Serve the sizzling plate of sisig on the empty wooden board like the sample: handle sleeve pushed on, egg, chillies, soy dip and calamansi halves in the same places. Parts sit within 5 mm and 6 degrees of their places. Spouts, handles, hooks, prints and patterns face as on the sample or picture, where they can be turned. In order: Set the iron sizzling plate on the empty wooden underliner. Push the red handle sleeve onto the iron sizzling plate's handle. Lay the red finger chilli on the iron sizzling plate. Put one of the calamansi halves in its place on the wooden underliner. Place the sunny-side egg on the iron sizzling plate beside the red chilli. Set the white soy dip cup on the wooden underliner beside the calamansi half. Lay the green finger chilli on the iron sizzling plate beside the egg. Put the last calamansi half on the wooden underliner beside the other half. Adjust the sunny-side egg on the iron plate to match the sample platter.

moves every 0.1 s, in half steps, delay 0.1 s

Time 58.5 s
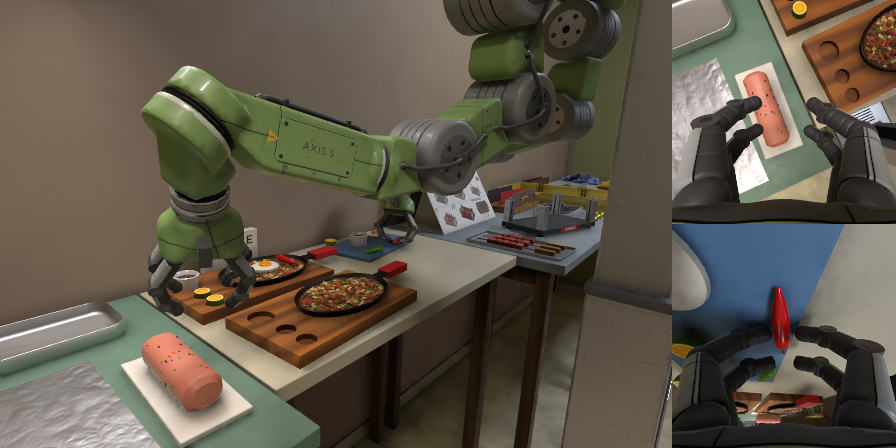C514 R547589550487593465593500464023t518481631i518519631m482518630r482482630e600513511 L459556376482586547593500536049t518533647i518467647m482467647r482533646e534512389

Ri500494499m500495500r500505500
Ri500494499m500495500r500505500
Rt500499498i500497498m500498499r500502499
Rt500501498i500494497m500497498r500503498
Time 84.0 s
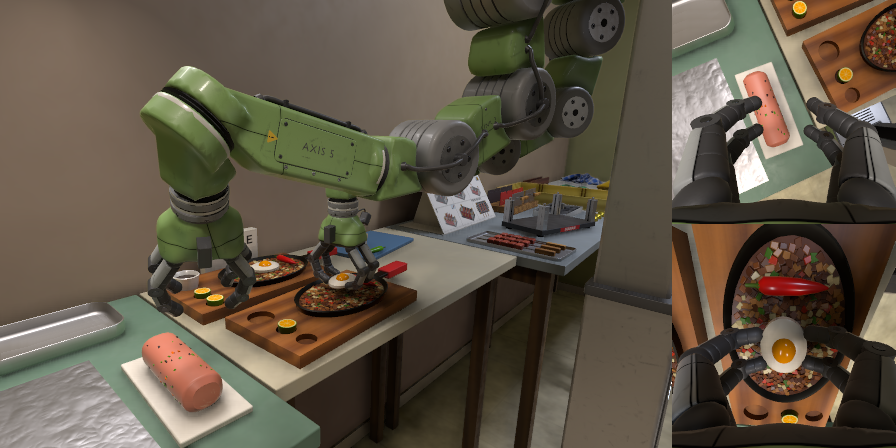C514 R507581447501600505581502441039t518472631i518527631m482527631r482473631e581514464 L459556376482586547593500536049t518533647i518467647m482467647r482533646e534512389

R504508502505492498500
R504508502
R504508502
R504508500
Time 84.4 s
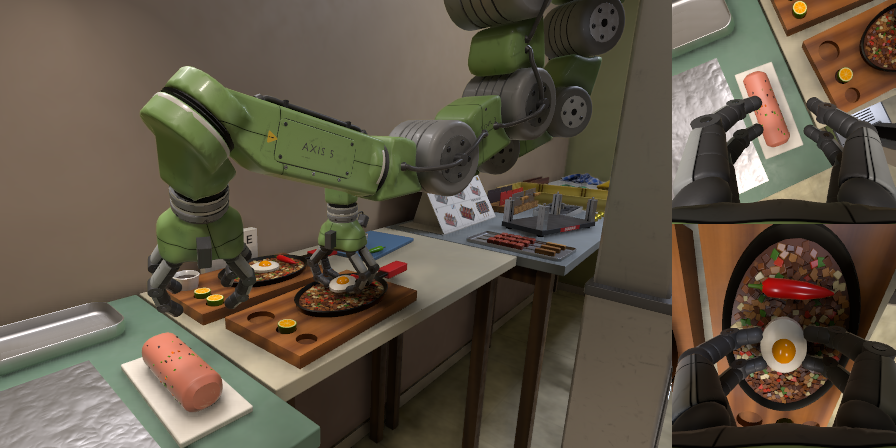C514 R507583448502600510584503446039t518472630i518527631m482527631r482473631e580513463 L459556376482586547593500536049t518533647i518467647m482467647r482533646e534512389

R503504499502500501500
R503502499
Rt500502499
hold
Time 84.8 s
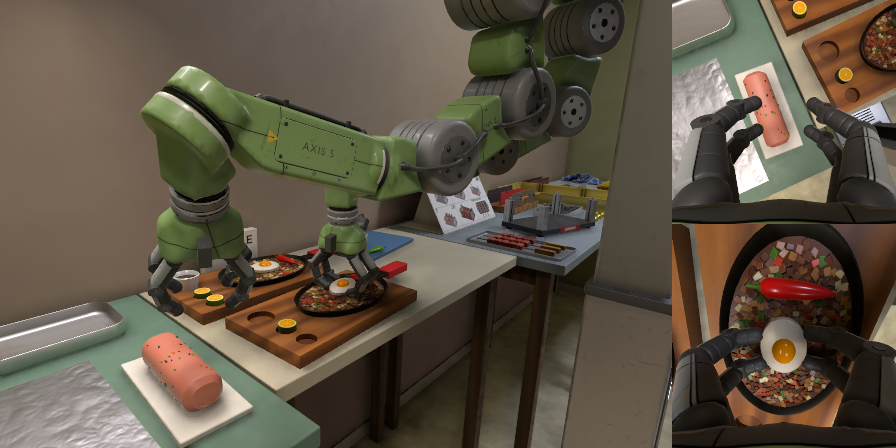C514 R507585448502599510584504446038t518472630i518527631m482527631r482473631e580514463 L459556376482586547593500536049t518533647i518467647m482467647r482533646e534512389

Ri500496499
hold
Ri500497499m500497499r500504498
Rt500501500i500499500m500499500r500501500
Rt500499500i500501500m500501500r500499500
R502496501t500498500i500501500m500501500r500499500
Rt500498500i500502500m500502500r500498500
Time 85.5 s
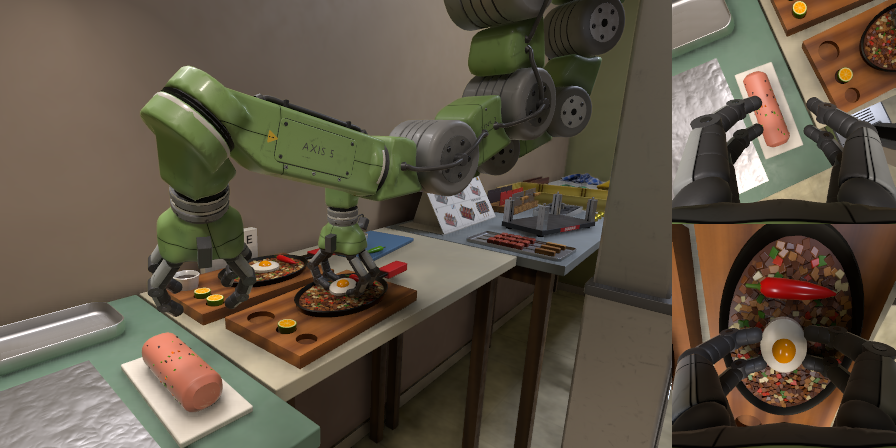C514 R507585448502599510584504446040t518472631i518528631m482528631r482472631e580514463 L459556376482586547593500536049t518533647i518467647m482467647r482533646e534512389

Rt500497500i500502500m500502500r500498500
Rt500496503i500506503m500506503r500494503
Rt500496503
Ri500504503r500496503
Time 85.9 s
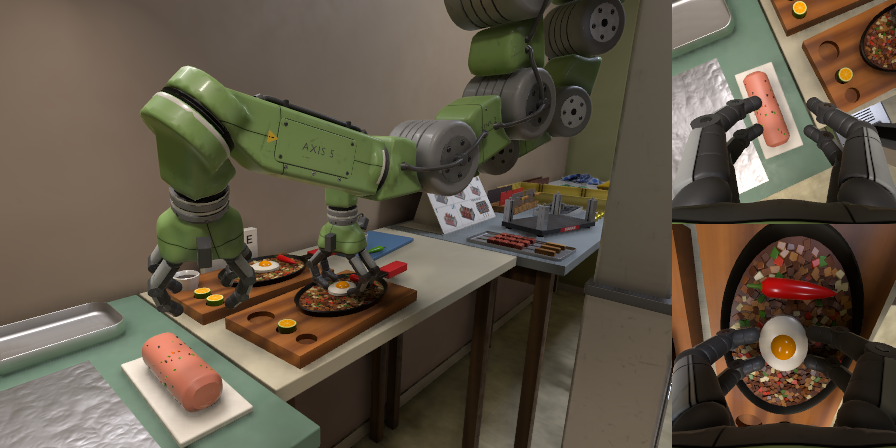C514 R507584448502599510584504446047t518468631i518531632m482531632r482469632e580513463 L459556376482586547593500536049t518533647i518467647m482467647r482533646e534512389

R504500500
Rm500502501
R504500500m500503502
R504498500t500500501
R504496500
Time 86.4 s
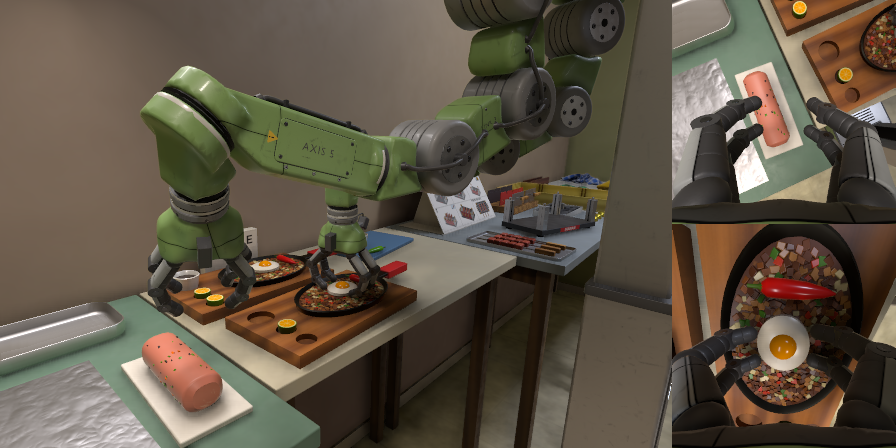C514 R507584448502599510584504446053t518466634i518535635m482534634r482465635e580513463 L459556376482586547593500536049t518533647i518467647m482467647r482533646e534512389

R503492499m500503502
R503478499
R502460505m500500499
R506446529499502502500m500499499
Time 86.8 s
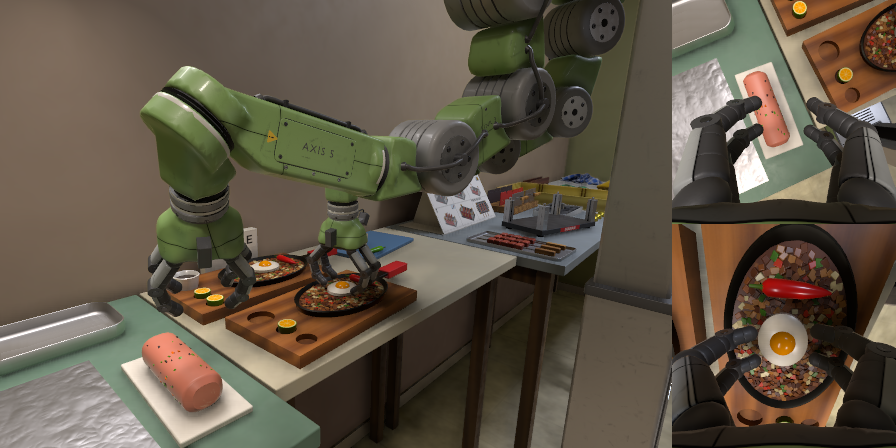C514 R507582448502599510584504446053t518466635i518535635m482536636r482465635e580513463 L459556376482586547593500536049t518533647i518467647m482467647r482533646e534512389

R510444556496508503500
R515456583491524505500
R518472600488540507500
R518484605485550513500
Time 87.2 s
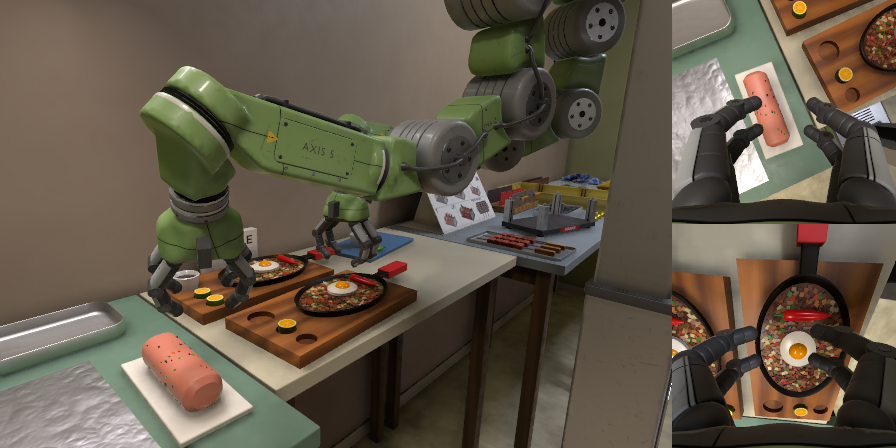C514 R509571461499600505577504436053t518466635i518535635m482536635r482465635e584513468 L459556376482586547593500536049t518533647i518467647m482467647r482533646e534512389

R517490597486556515500
R515494592487560518500
R516496590488560519500
R518498589492558521500
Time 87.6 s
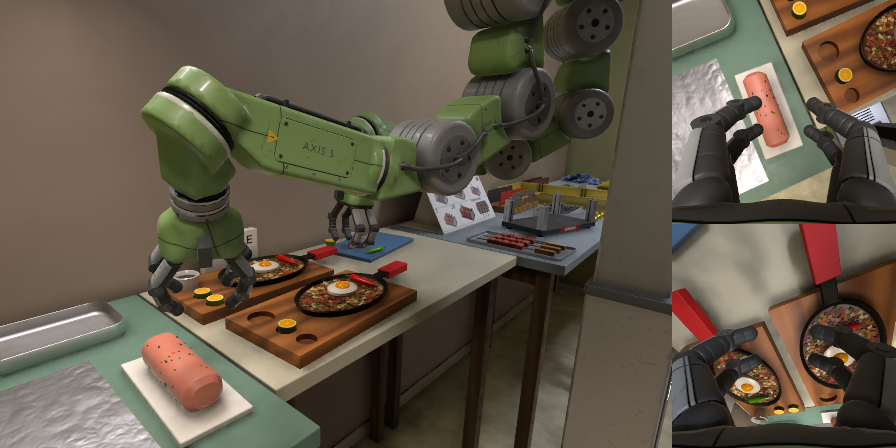C514 R511569480489599497548503413053t518466635i518535635m482536635r482465635e594518478 L459556376482586547593500536049t518533647i518467647m482467647r482533646e534512389

R517498591496558522500
R517498591497560523500
R516498590497560523500
R517500588501558525500
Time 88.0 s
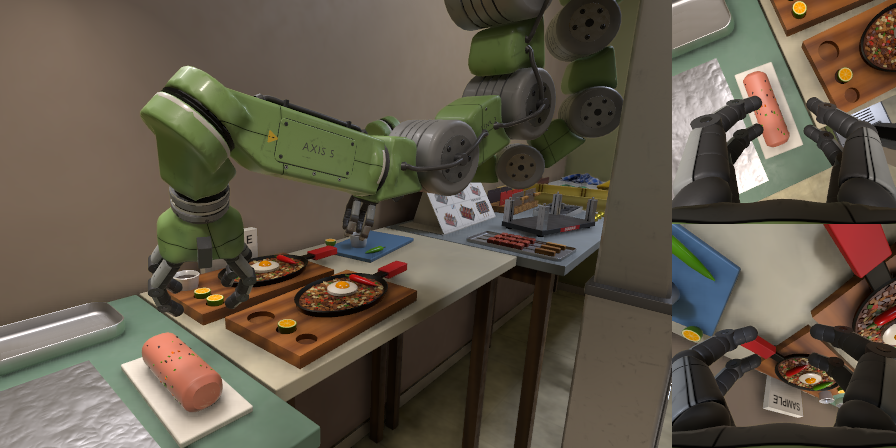C514 R514569502471596501500502400053t518466635i518535635m482536635r482465635e604523481 L459556376482586547593500536049t518533647i518467647m482467647r482533646e534512389

R517498588504558524500
R515498588506560523500
R516498590509560522500
R516500595511554519500
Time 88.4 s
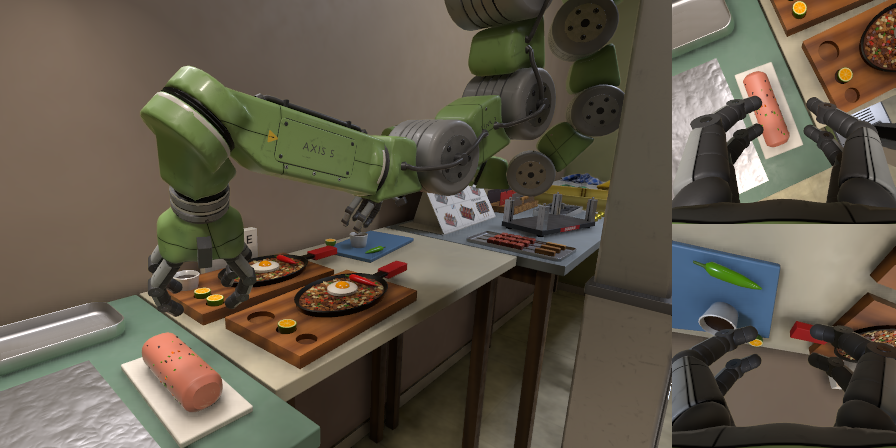C514 R516568522459589520457500410053t518466635i518535635m482536635r482465635e612527481 L459556376482586547593500536049t518533647i518467647m482467647r482533646e534512389

R517502597513544515500
R515502588508530511500
R512504571504516504500
R508504546
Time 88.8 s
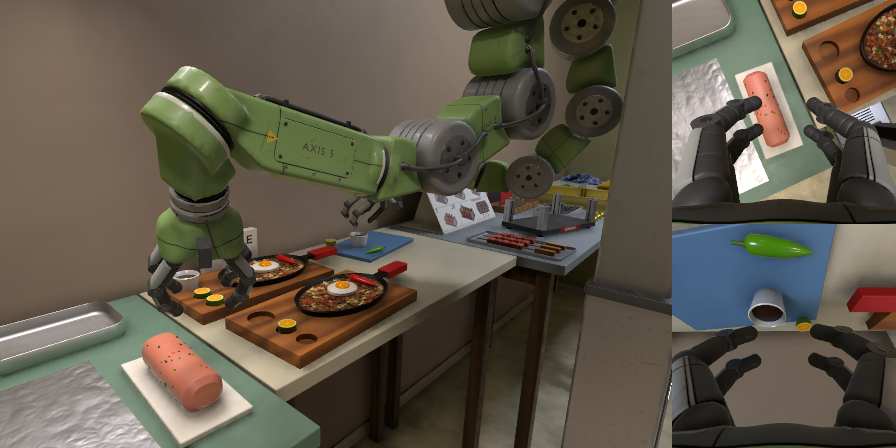C514 R519568542458583536433499425053t518466635i518535635m482536635r482465635e612529483 L459556376482586547593500536049t518533647i518467647m482467647r482533646e534512389

R506502525
R504502511502500501500
R503502504
hold
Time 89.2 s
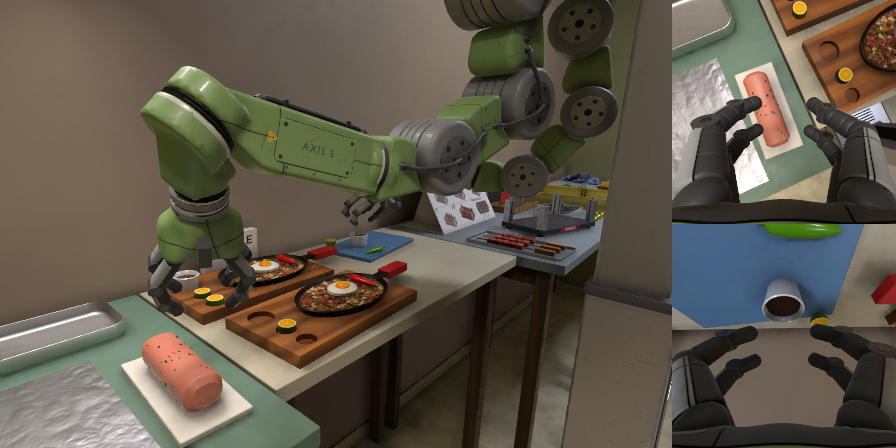C514 R519569547458583538432500426053t518466635i518535635m482536635r482465635e611529485 L459556376482586547593500536049t518533647i518467647m482467647r482533646e534512389

hold
hold
R498516504t500498503i500503503m500502503r500498503
R495532506
R494542508500498500500
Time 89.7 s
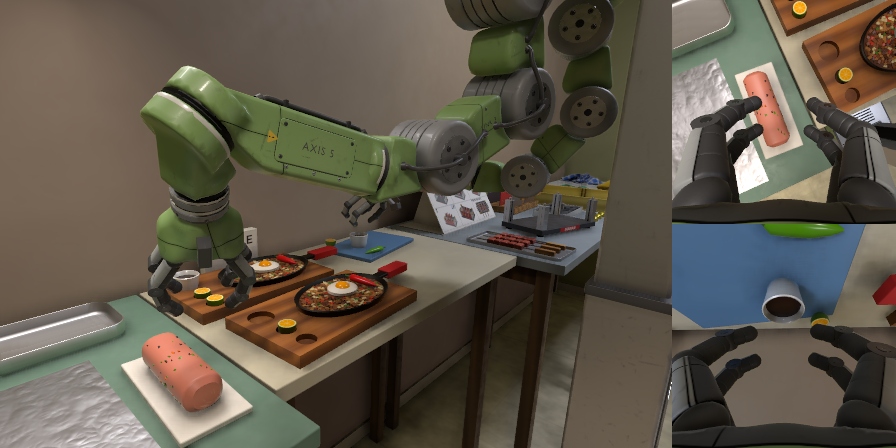C514 R519571547458583538432500426055t518465635i518536636m482536636r482464636e611529485 L459556376482586547593500536049t518533647i518467647m482467647r482533646e534512389

R493546510i500500501
R494536508
R497526505500500500500t500499500
R498516504
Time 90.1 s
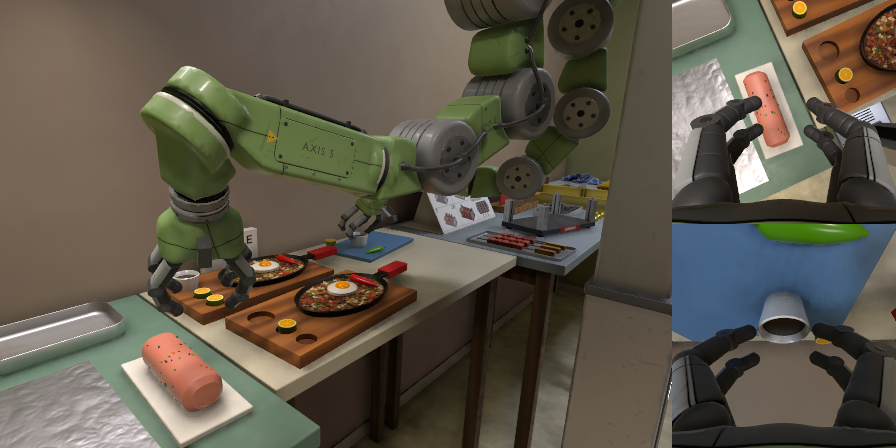C514 R517580549458583537433500426058t518464638i518538638m482538638r482463638e609530486 L459556376482586547593500536049t518533647i518467647m482467647r482533646e534512389

R501512503
R502506501
R502502501
hold
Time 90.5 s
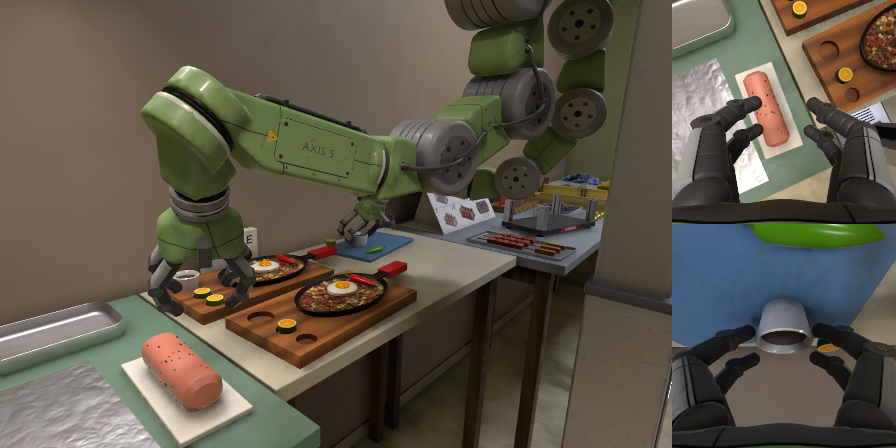C514 R516583550459583538433500426059t518463638i518537638m482538638r482463638e608530487 L459556376482586547593500536049t518533647i518467647m482467647r482533646e534512389

hold
Rt500502498i500497496m500497496r500503496
Rt500505493i500495493m500495493r500505493
Ri500495494m500495494
Ri500496497m500495497r500504497
Rt500500502i500501500m500495499r500504499
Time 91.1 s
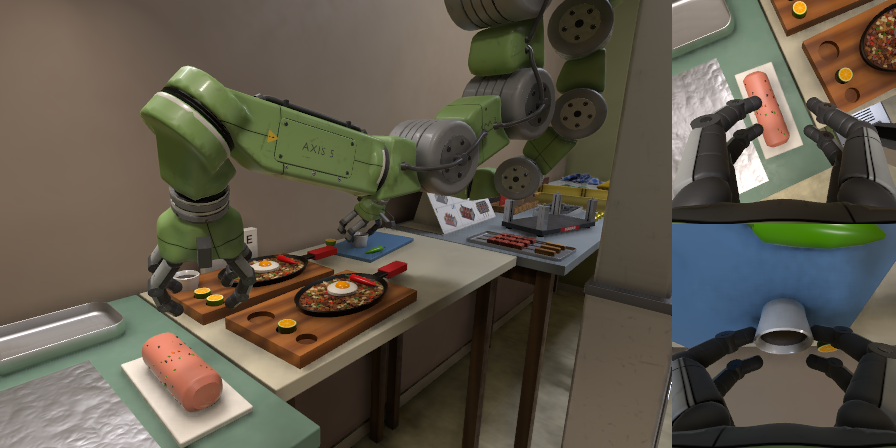C514 R516583550459583537433500426050t518467632i518533632m482533632r482468632e608530487 L459556376482586547593500536049t518533647i518467647m482467647r482533646e534512389

Rt500500505i500496499m500497499
R503498499t500504503i500492498m500494498r500506498
Rt501507500i500488496m500491497r500509497
R503498499i500490497m500493498
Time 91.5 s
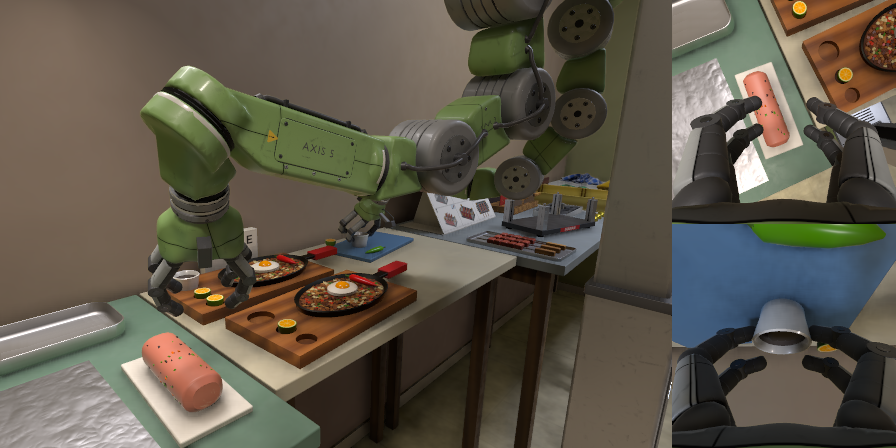C514 R516583550459583538433500426048t518467636i518531631m482528630r482472630e608530487 L459556376482586547593500536049t518533647i518467647m482467647r482533646e534512389

R502488501t500509496i500487495m500492497r500509497
R501474498t500510492i500487496m500494498
R497460487r500504499
R492454471t500509494i500488497m500499501r500500501
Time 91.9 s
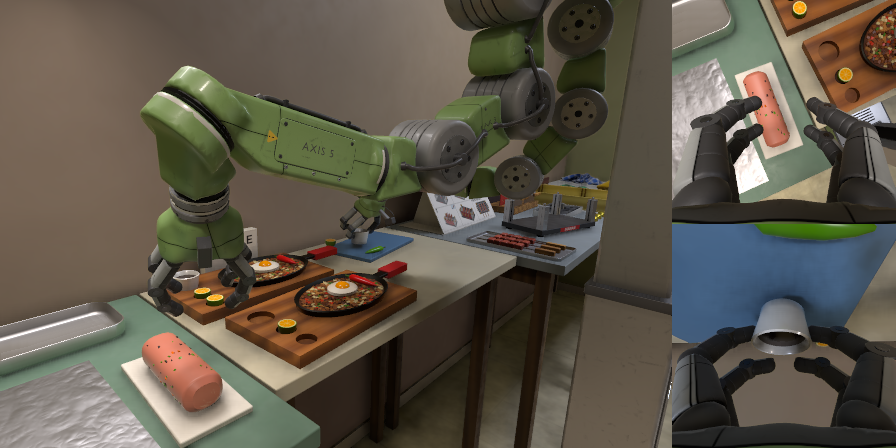C514 R516580550459583538433500426046t519468633i518529631m482517627r482483627e608530486 L459556376482586547593500536049t518533647i518467647m482467647r482533646e534512389

R482458446500498500500t500507496i500490497m500502501r500498501
R471468423500494500500t500506498i500491498m500504502r500496502
R463478408500488500500t500505498i500492497m500504501r500496501
R462486401500484500500i500492498m500504501
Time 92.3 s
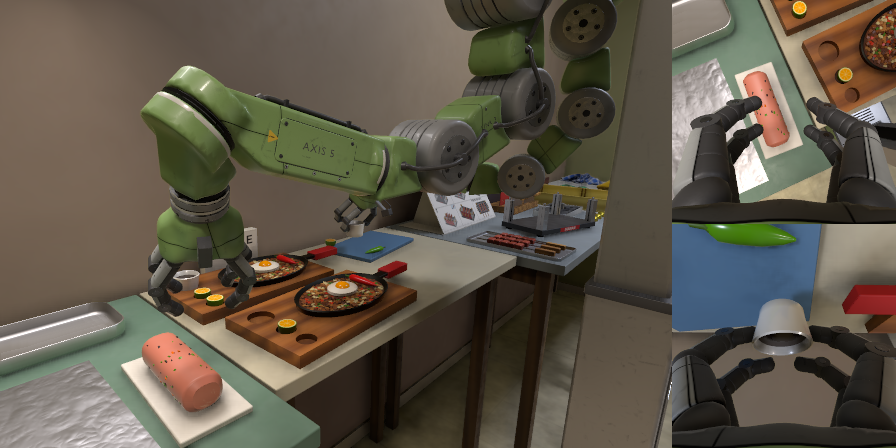C514 R511572536457583537435500424046t519468632i518530631m482519628r482481628e608529484 L459556376482586547593500536049t518533647i518467647m482467647r482533646e534512389

R461492398500482500500i500491497m500501500r500499500
R461496398498478499500t500507497i501489496m500498499r500502499
R460498400497476501500t500509497i501487495m500496498r500504498
R461500398499476502500i501487495
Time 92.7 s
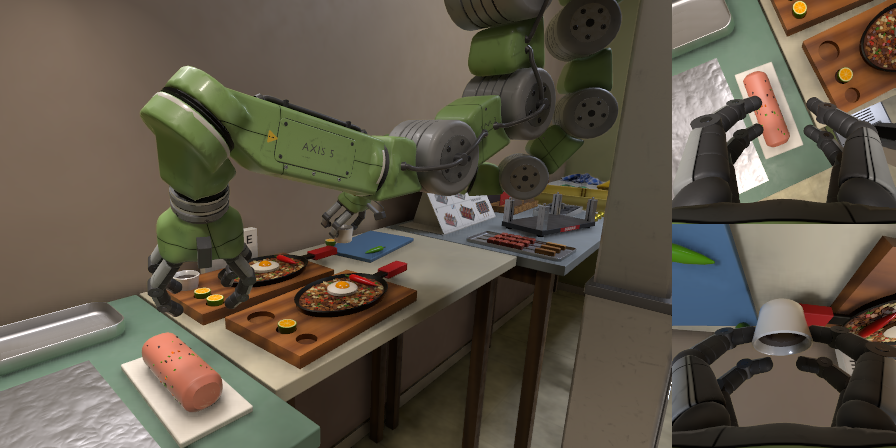C514 R501571514453583530447501415046t519468631i518530631m482520628r482480628e606529480 L459556376482586547593500536049t518533647i518467647m482467647r482533646e534512389

R461500398500476500500t500508498i501487496r500502500
R461498398498474499500t499507498i501488496m500500501r500500501
R461498398497474501500i501489496m500501501r500498501
R461498398499476502500t500506498i501490497m500502501
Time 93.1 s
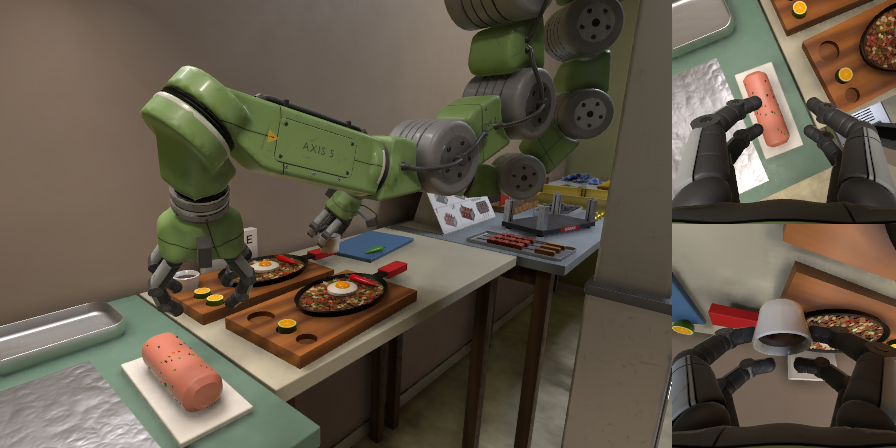C514 R493571495449583523461501408046t519468631i518529631m482518627r482482627e602528477 L459556376482586547593500536049t518533647i518467647m482467647r482533646e534512389

R461498398499476502500i501491497m500502501r500497501
R461498398498476499500t500505498i501491497m500502501
R461498398498476499500i501491497
R461498398499474502500t500506499i501490497r500501500
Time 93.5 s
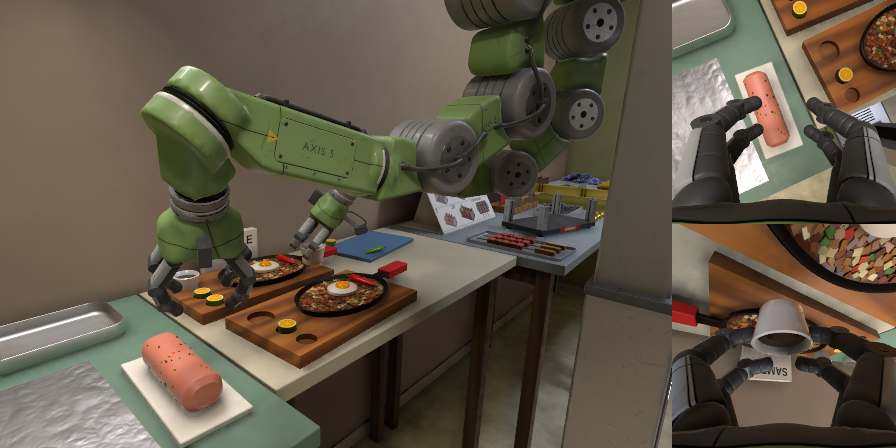C514 R483571469446583512480501402046t518467632i518529631m482520629r482480629e595526472 L459556376482586547593500536049t518533647i518467647m482467647r482533646e534512389

R461498398499474502500t500507498i501489496m500499499
R461498398498476499500t500508498i501489496r500502499
R460500400498478499500t500507498i501490496
R460504400499482502500i501490496
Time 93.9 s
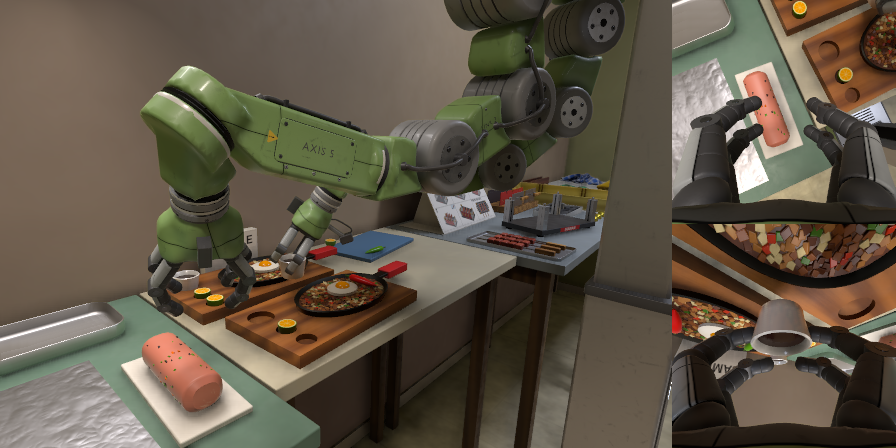C514 R474572447445583502497501400046t518467632i518529631m482520628r482481628e585522466 L459556376482586547593500536049t518533647i518467647m482467647r482533646e534512389

R463508408499486502500i501490496r500499500
R469510418497490501500i501491496
R476514437i501491497m500500501
R483520454500498500500i501490497
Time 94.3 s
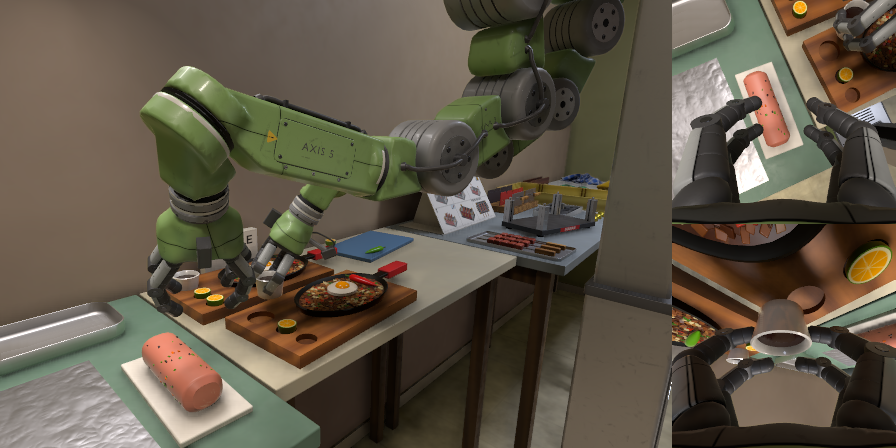C514 R466574427444583496507500400046t518467632i518529630m482519628r482481628e574515457 L459556376482586547593500536049t518533647i518467647m482467647r482533646e534512389

R493518474i501490497r500501500
R498512490i501490496m500499499
R502506501i501490496
R504502502i501490496
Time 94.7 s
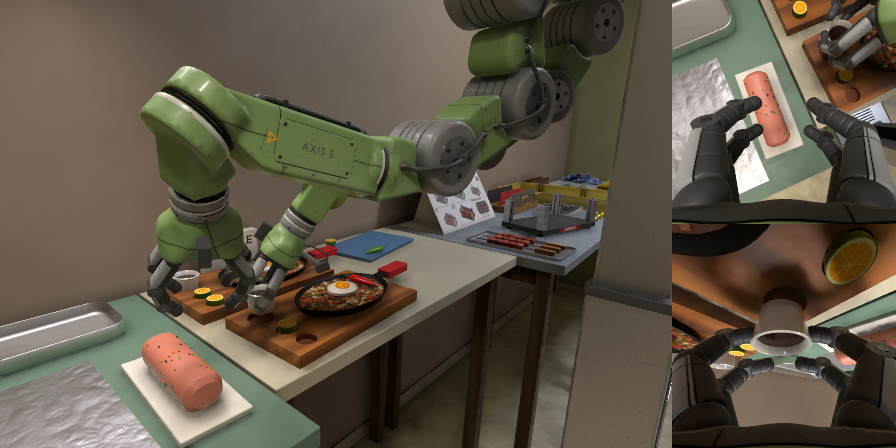C514 R464578422444583497507501400046t518467632i518529630m482519628r482481628e569510453 L459556376482586547593500536049t518533647i518467647m482467647r482533646e535512389

Ri501490497m500501500r500499500
Ri501491497
Ri502491497
Ri502490497
Ri502489497m500499500r500501500
Rt500508498i502489496
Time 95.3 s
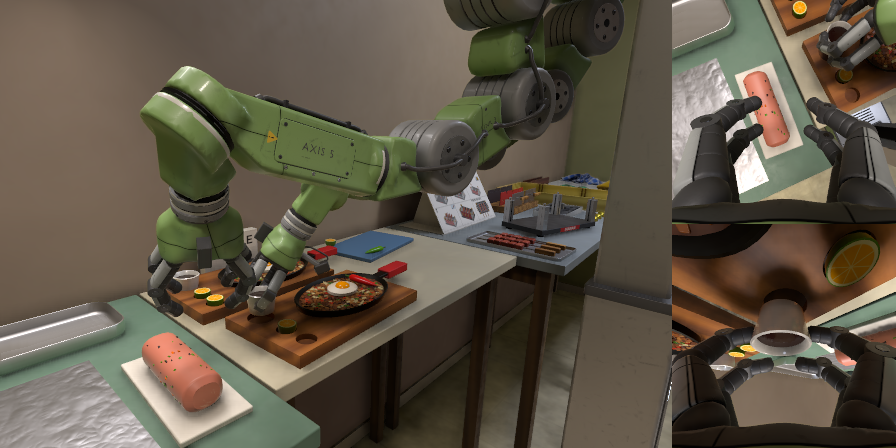C514 R464579422444583496507500400046t518467632i518529630m482520628r482480628e569510453 L459556376482586547593500536049t518533647i518467647m482467647r482533646e534512389

Ri502489496r500502500
R504496502i502489496r500501500
Ri502489496
Rt500507497i502490496m500501500r500499500
Rt500507498i502490497
Ri502491498m500501501r500498501
R503502499i502491497
R504512497i502490496r500499500
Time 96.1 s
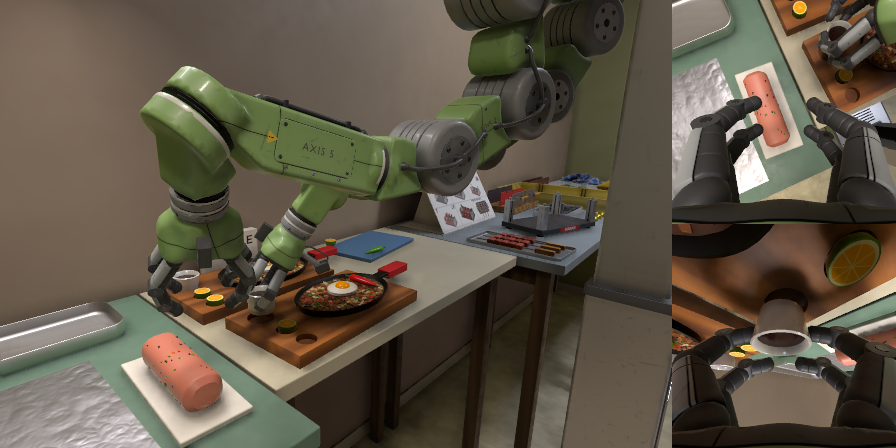C514 R464578422444583496507500400046t518467632i518529630m482520628r482481628e569510453 L459556376482586547593500536049t518533647i518467647m482467647r482533646e534512389

R504518497i502490497m500499500r500501500
R503516499i502490497
R503508499i502490497
R504510500i502490497
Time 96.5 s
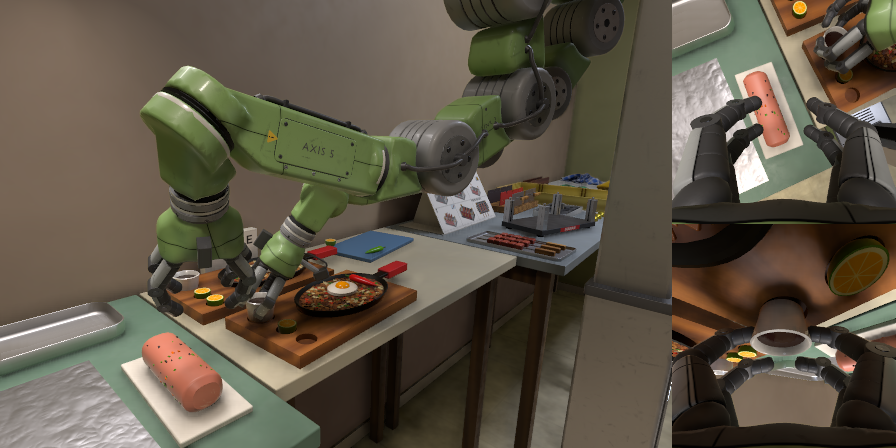C514 R463582422444583496507500400046t518467632i518529630m482519629r482481628e568509452 L459556376482586547593500536049t518533647i518467647m482467647r482533646e535512389

R504508502i502490497m500501500r500499500
Rt500506498i502491497
R505500503i502491497
Ri502490497
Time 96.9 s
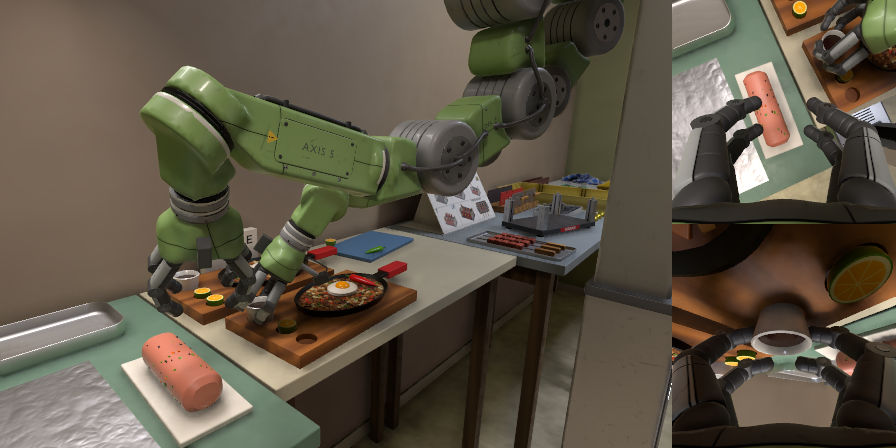C514 R463583421444583496507500400046t518467632i518529630m482520629r482480628e567509452 L459556376482586547593500536049t518533647i518467647m482467647r482533646e535512389

Rt500507498i502490497
Ri502489496m500499499r500501499
Ri502489496
R504498502t500503499i501494499
Rt500499500i500499500m500501501r500499501
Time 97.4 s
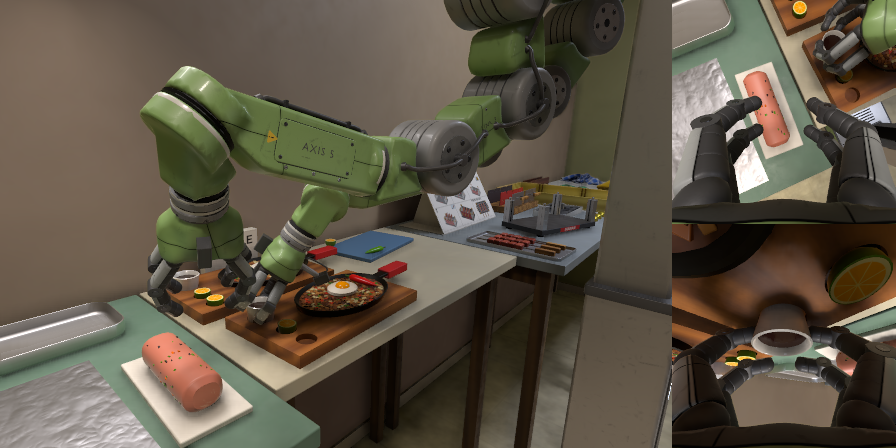C514 R464584421444583496507500400046t518468632i518530630m482519628r482481628e567509452 L459556376482586547593500536049t518533647i518467647m482467647r482533646e535512389

Rt500499501i500501500m500502501r500498501
Rt500499502i500501500m500503501r500497501
R504496502t500498504i500501501m500503500r500497500
R504494502t500497505i500502502m500503500r500497500
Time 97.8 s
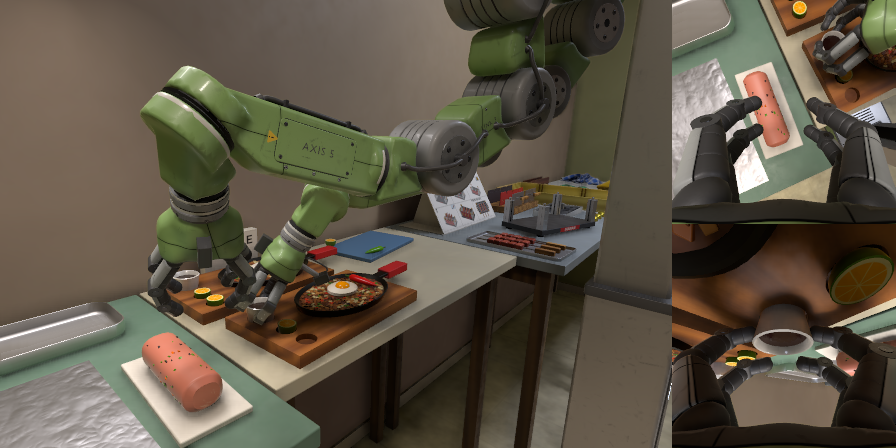C514 R464584422444583496507500400050t518466634i518532631m482521629r482479629e567509452 L459556376482586547593500536049t518533647i518467647m482467647r482533646e535512389

R504482502t500494508i500506508m500512505r500488505
R503466499t500496505i500507509m500514509r500486509
R507450508t500499501i500503505
R519438525t500502497i500499500r500494504
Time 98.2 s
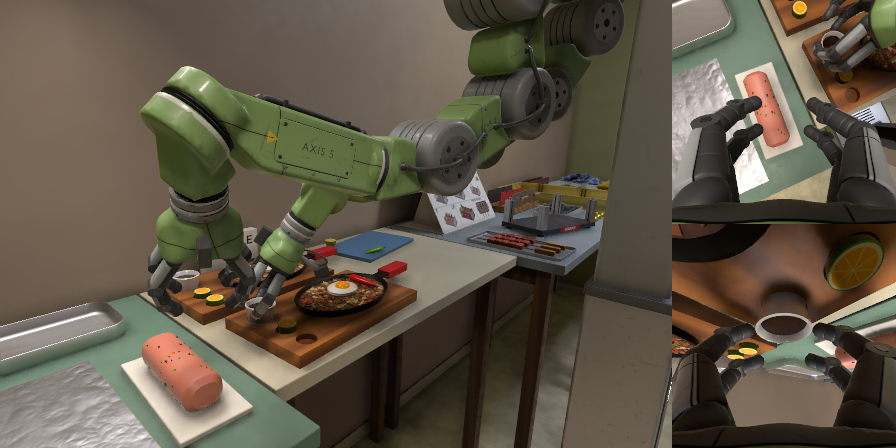C514 R464579422444583496507500400063t518460642i518539639m482534636r482467635e568510453 L459556376482586547593500536049t518533647i518467647m482467647r482533646e534512389

R533440550499498497500m500502501
R549456573501494494500t500501498
R557476588503490490500
R557488593502486487500
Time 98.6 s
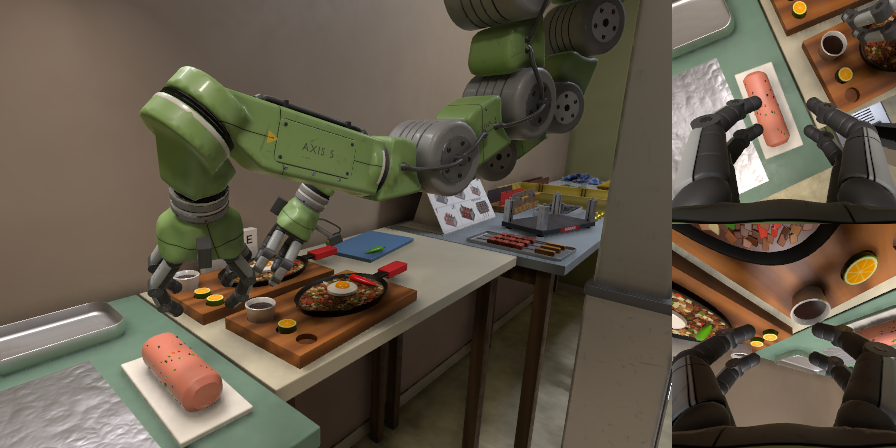C514 R471568434447585495510500401059t518463639i518537638m482537638r482463638e577516460 L459556376482586547593500536049t518533647i518467647m482467647r482533646e534512389

R556494595501482485500
R558498595504482482500
R557500593505482480500
R557502593505482480500
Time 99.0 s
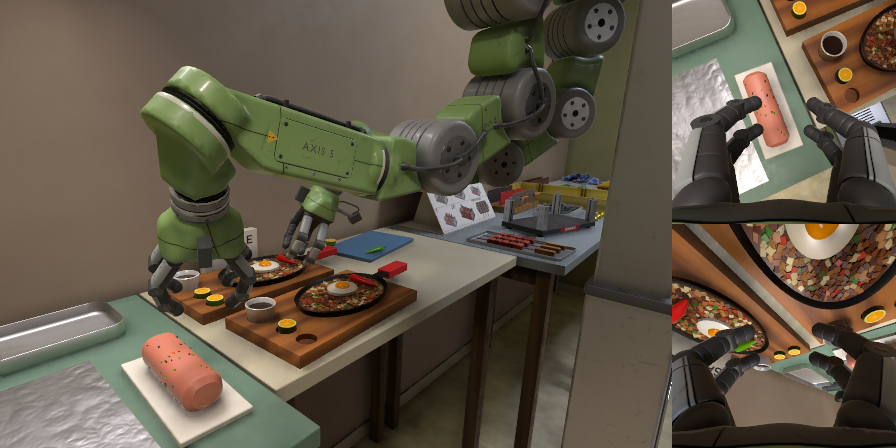C514 R482567452456589491521500402059t518463638i518537638m482537638r482463638e586521470 L459556376482586547593500536049t518533647i518467647m482467647r482533646e534512389

R559502594504480482500
R558502595506480483500
R558502595507482481500
R559502594509482482500
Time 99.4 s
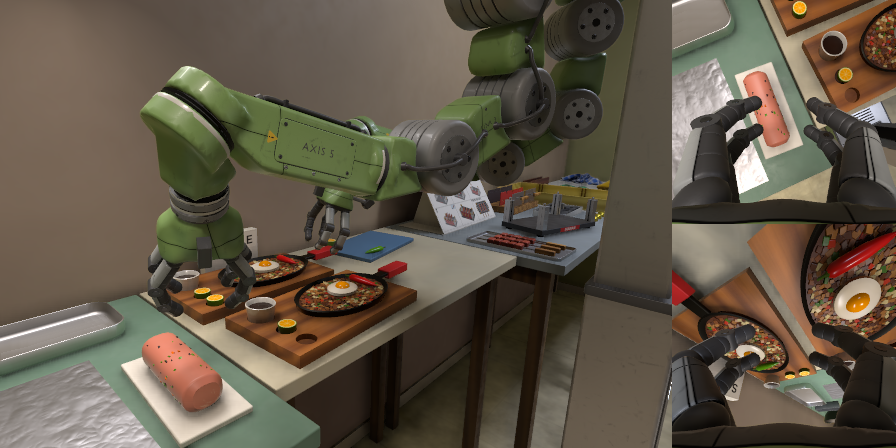C514 R494568471469594488535500406059t518463638i518537638m482537638r482463638e590521477 L459556376482586547593500536049t518533647i518467647m482467647r482533646e534512389

R559504594509480482500
R559504594509480482500
R559502594509482482500
R560502594511482483500
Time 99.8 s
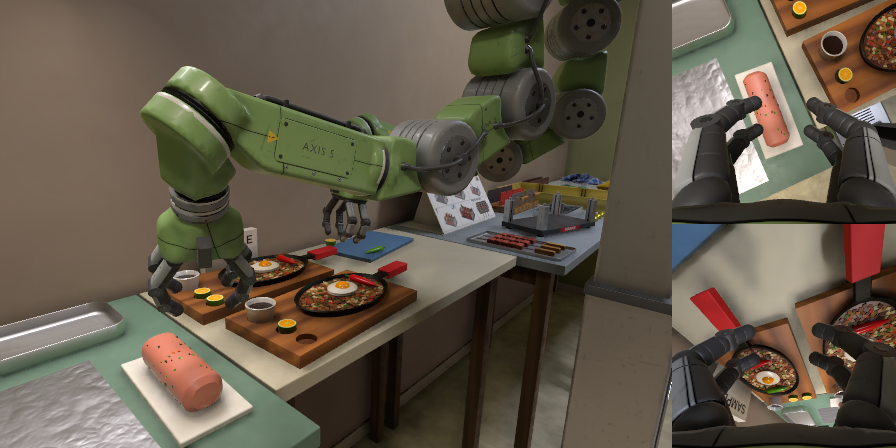C514 R506568491482598490548500412059t518463638i518537638m482537638r482463638e592520483 L459556376482586547593500536049t518533647i518467647m482467647r482533646e534512389

R559504594511482483500
R559506594512482484500
R559510594511484487500
R559512594507488490500
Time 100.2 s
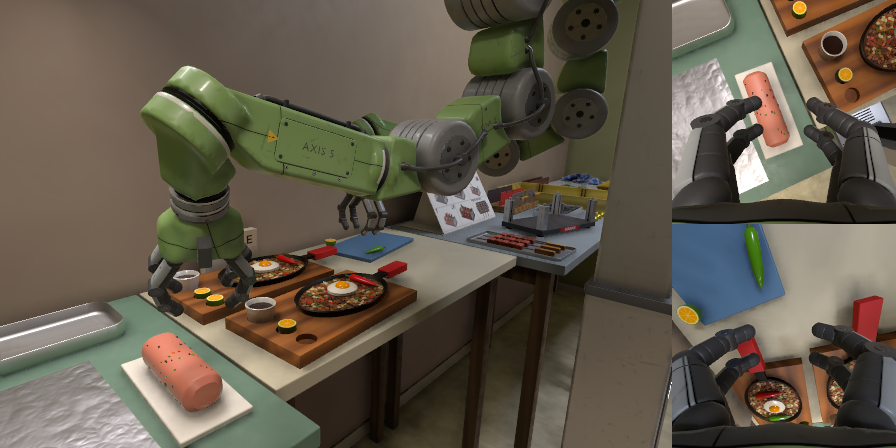C514 R520569514495600497560500420059t518463638i518537638m482537638r482463638e594517488 L459556376482586547593500536049t518533647i518467647m482467647r482533646e534512389

R553518582506492492500
R542526563504496496500
R529528541
R514520520
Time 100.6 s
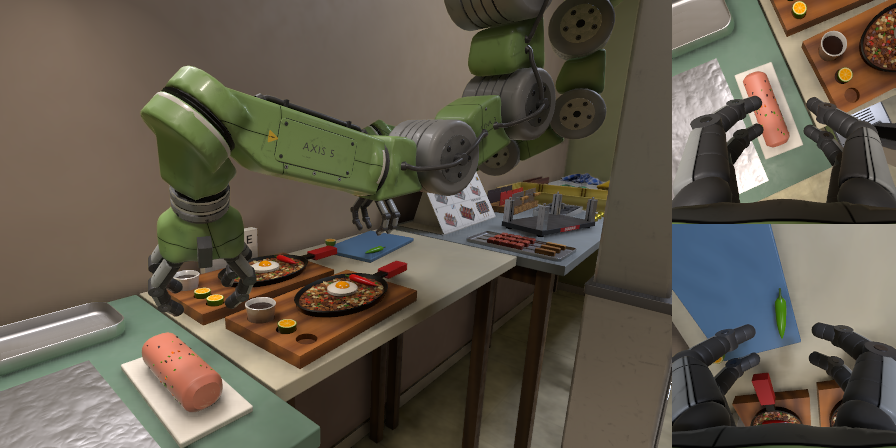C514 R529573528500600499564500423059t518463638i518537638m482537638r482463638e597517492 L459556376482586547593500536049t518533647i518467647m482467647r482533646e534512389

R506512505
R503506499
hold
R502500501
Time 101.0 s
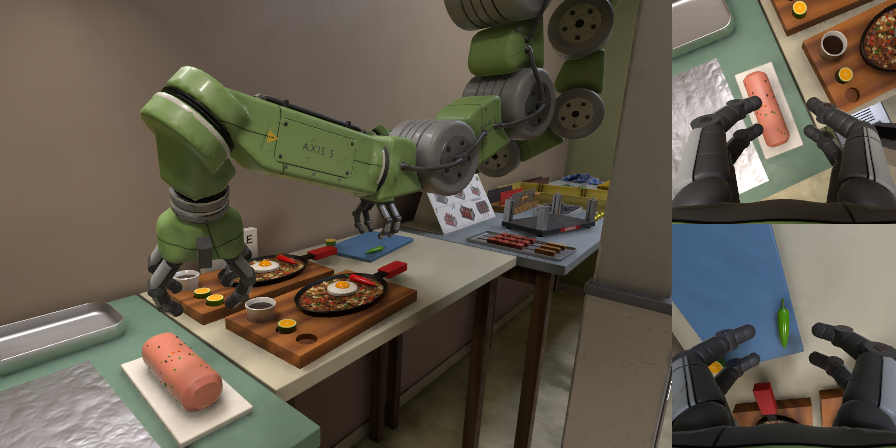C514 R531576531500600499564500423059t518463638i518537638m482537638r482463638e598518493 L459556376482586547593500536049t518533647i518467647m482467647r482533646e534512389

hold
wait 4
R501500498
hold
hold
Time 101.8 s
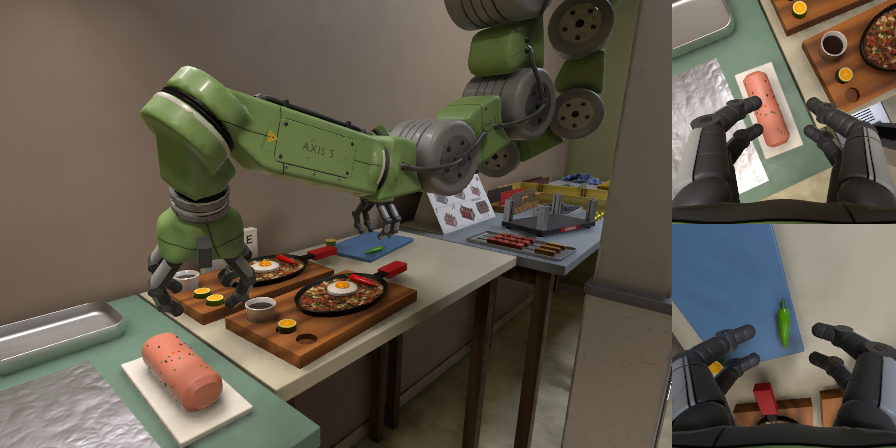C514 R530577531500600500564500423059t518463638i518537638m482537638r482463638e597518493 L459556376482586547593500536049t518533647i518467647m482467647r482533646e534512389

hold
R504514500t500504495i500495493m500495493r500505493
R504532500t500511492i500489492m500489493r500511493
R505544498t500511494i500489494m500489495r500511495
R503546499t500507497i500490498m500490498r500510498
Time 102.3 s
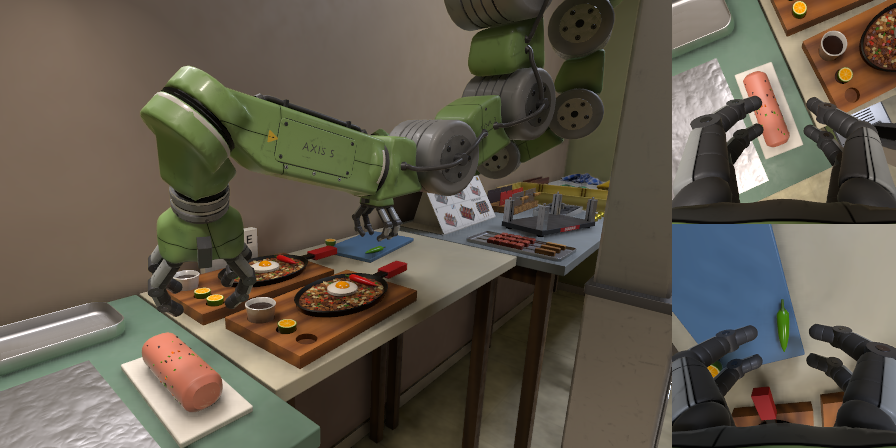C514 R531579531500600499564500423052t518465635i518534634m482533634r482467634e597519492 L459556376482586547593500536049t518533647i518467647m482467647r482533646e534512389

R503538499t500503499i500495499m500494499r500506499
R503526499502500501500t500502500i500495500m500495500r500505500
R504516500t500503500i500496500m500496500r500504500
R504512500t500503500i500499500m500499500r500501500
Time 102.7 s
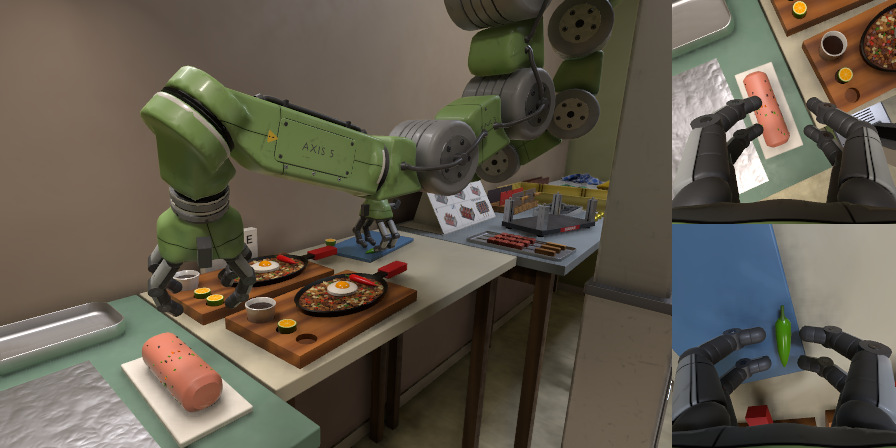C514 R531588531500600500564500423032t518475631i518523630m482523631r482477631e598522492 L459556376482586547593500536049t518533647i518467647m482467647r482533646e534512389

R503506499t500505498i500498498m500497498r500503498
R503502499t500501500i500498500m500499500r500501500
R502500501i500499500m500499500r500501500
Rt500502500i500495499m500495499r500505499
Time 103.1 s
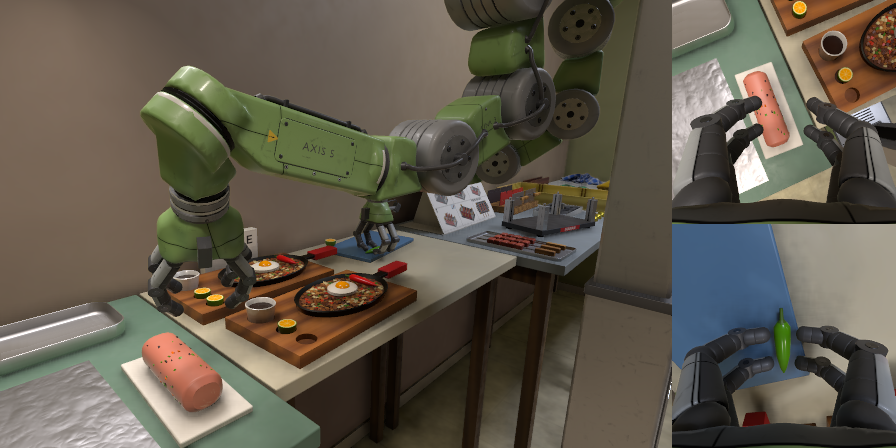C514 R531590531500600500564500423024t518479630i518520630m482519630r482481630e598522492 L459556376482586547593500536049t518533647i518467647m482467647r482533646e534512389

Rt500501500i500499500m500499500r500501500
Rt500504499i500496499m500496499r500504499
Rt500502500i500499501m500499501r500501501
Rt500504501i500496501m500496501r500504501
